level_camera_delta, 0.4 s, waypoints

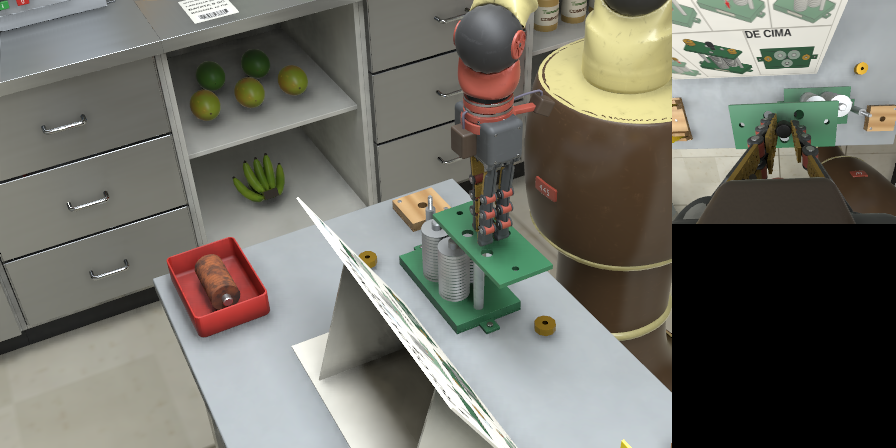R 142 777 1008, 0 100 -2, -41 2 91, 22. Base. Camera 968, -5 60 80, 100 9 0

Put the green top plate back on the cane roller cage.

R469500575501500500489 B500500500
